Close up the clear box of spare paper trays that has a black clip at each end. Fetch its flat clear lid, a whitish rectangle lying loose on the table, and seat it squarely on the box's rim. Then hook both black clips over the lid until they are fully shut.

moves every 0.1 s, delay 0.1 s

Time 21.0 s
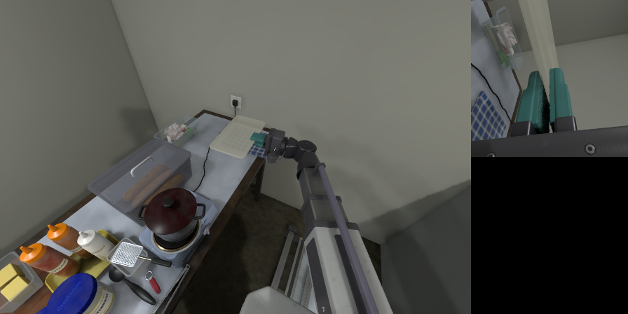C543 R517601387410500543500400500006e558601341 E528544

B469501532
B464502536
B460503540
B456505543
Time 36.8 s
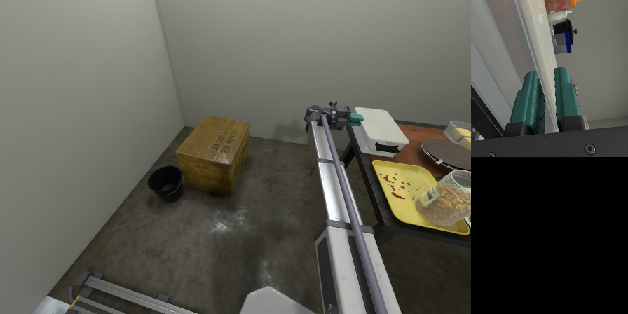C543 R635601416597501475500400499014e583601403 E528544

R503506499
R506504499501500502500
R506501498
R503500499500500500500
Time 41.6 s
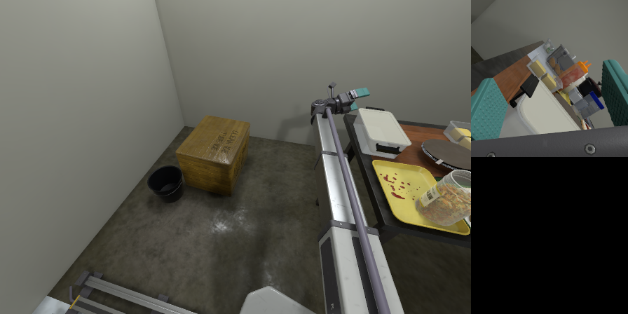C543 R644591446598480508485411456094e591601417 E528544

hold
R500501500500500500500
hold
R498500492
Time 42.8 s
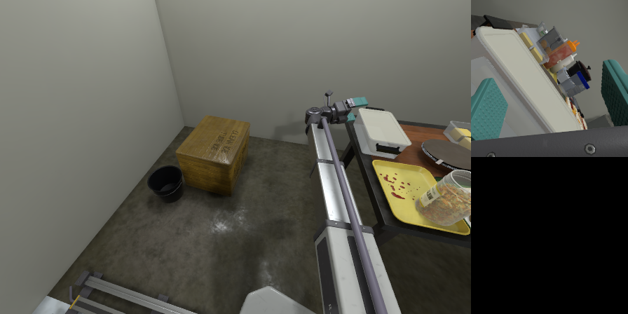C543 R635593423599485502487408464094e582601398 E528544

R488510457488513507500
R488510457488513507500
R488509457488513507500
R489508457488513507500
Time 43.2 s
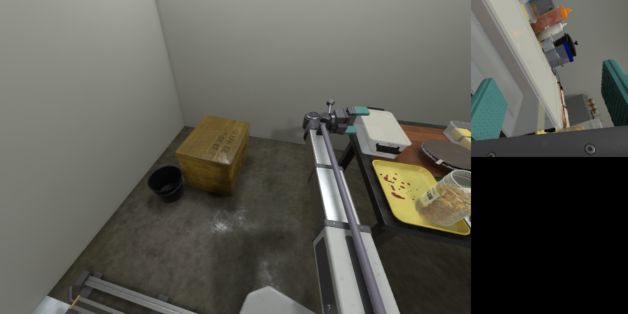C543 R630597406599493488490402482094e577601388 E528544

R489507457488513507500
R491505458490510505500
R495503460494506503500
R503501465
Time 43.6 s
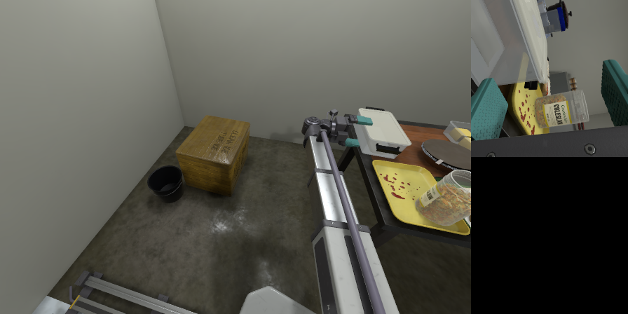C543 R626600390596498473497400499094e574601378 E528544

R510501472
R517500480
R521500487
R524500490
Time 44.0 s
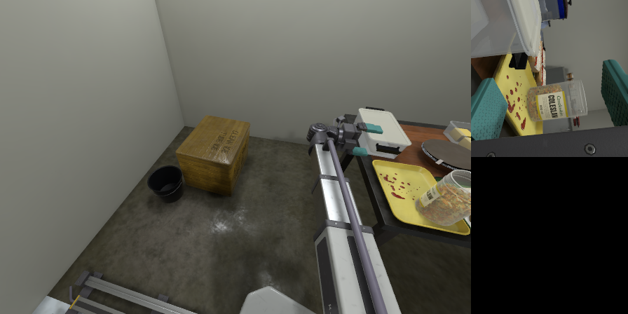C543 R629600378596498472498400500094e577601367 E528544

R525501492
R520498493500500499500
R509493495499500496500
R499489496498500494500
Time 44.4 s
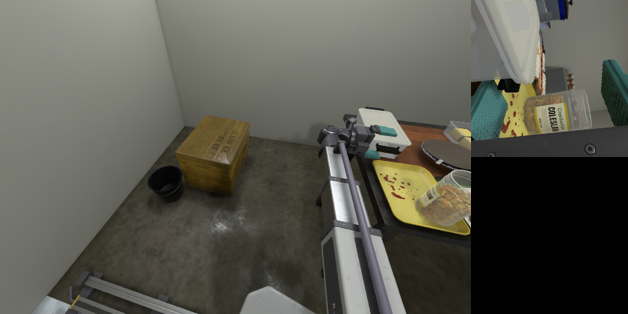C543 R638600375596498471498400500094e584601364 E528544

R495487497498500493500
R496487499498500492500
R497486501498500492500
R498487503498500493500
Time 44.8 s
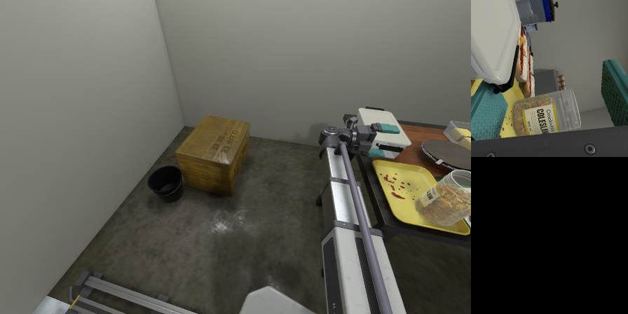C543 R637594373595487472488401503094e584601363 E528544

R498489504498500493500
R499491505498500495500
R500492506498500496500
R501494506499500497500
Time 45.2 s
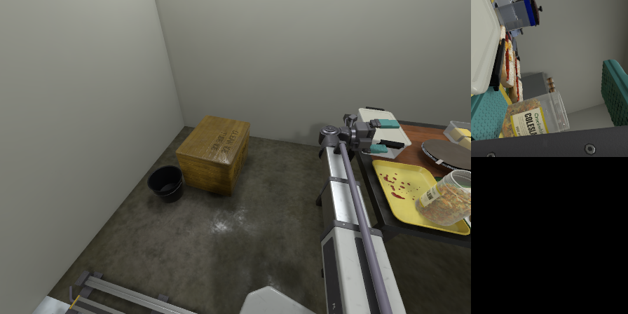C543 R636591375594480472481402505094e584601364 E528544

R501497504
R497500502
R492503500501500502500
R479505504501500503500
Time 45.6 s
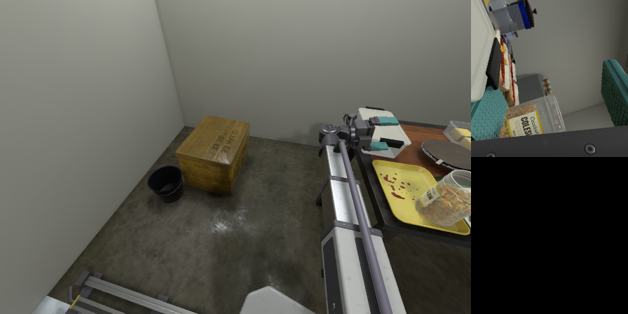C543 R636590377593477472478403506094e584601366 E528544

R463505512501500503500
R451504518
R447502519500500501500
R447501517
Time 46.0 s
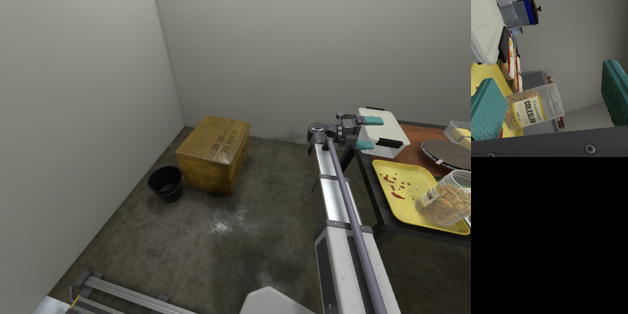C543 R624591380594481472481402505094e574601369 E528544

R447500517
R458500513
R477500507
hold
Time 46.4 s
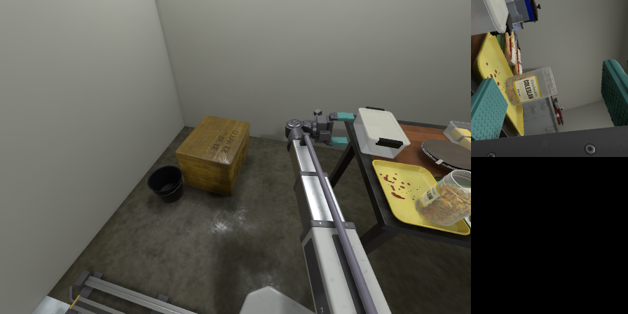C543 R604591387594481472482402505094e557601375 E528544

R500500500
hold
hold
hold
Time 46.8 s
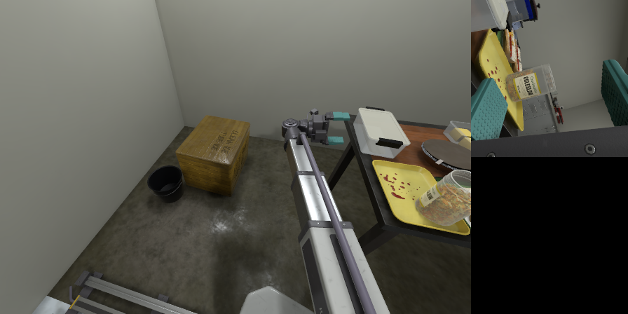C543 R602591387594481472482402505094e555601376 E528544

hold
hold
hold
hold
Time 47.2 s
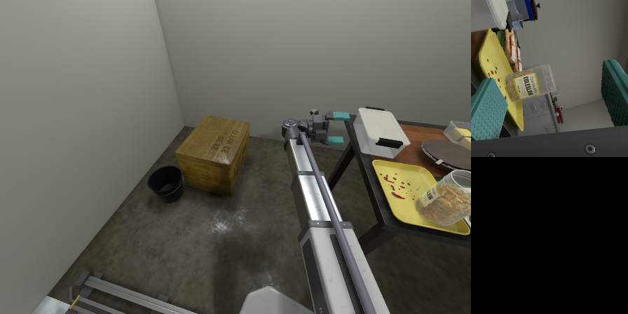C543 R602591387594481472482402505094e555601376 E528544

done
